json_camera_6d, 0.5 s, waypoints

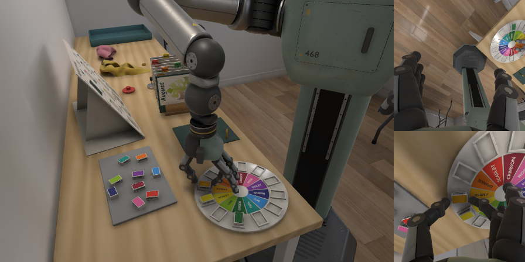R 19 123 671, 3 83 55, 98 7 -16, 33, tips 0 -26 145, 23 81 144, 0 25 147, -23 81 143. L 348 -17 355, 4 83 56, -83 -29 48, 126, tips 0 76 145, 23 -74 147, 0 -74 147, -23 -74 147. Base. Camera 515, -3 -83 -56
{"right": {"position": [0.019, 0.123, 0.671], "rotation": [0.174, -0.551, 0.816, 0.984, 0.072, -0.161], "gripper": 0.033, "thumb": [0.000, -0.026, 0.145], "index": [0.023, 0.081, 0.144], "middle": [0.000, 0.025, 0.147], "ring": [-0.023, 0.081, 0.143]}, "left": {"position": [0.348, -0.017, 0.355], "rotation": [-0.559, 0.481, -0.675, -0.828, -0.288, 0.481], "gripper": 0.126, "thumb": [0.000, 0.076, 0.145], "index": [0.023, -0.074, 0.147], "middle": [0.000, -0.074, 0.147], "ring": [-0.023, -0.074, 0.147]}, "base": [0.000, 0.000, 0.000]}

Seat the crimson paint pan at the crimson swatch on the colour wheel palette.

{"right": {"position": [-0.047, 0.104, 0.658], "rotation": [-0.089, -0.549, 0.831, 0.996, -0.076, 0.056], "gripper": 0.044, "thumb": [0.000, -0.032, 0.145], "index": [0.023, 0.101, 0.130], "middle": [0.000, 0.030, 0.147], "ring": [-0.023, 0.102, 0.129]}, "left": {"position": [0.348, -0.017, 0.355], "rotation": [-0.559, 0.480, -0.676, -0.828, -0.288, 0.481], "gripper": 0.126, "thumb": [0.000, 0.076, 0.145], "index": [0.023, -0.074, 0.147], "middle": [0.000, -0.074, 0.147], "ring": [-0.023, -0.074, 0.147]}, "base": [0.000, 0.000, 0.000]}
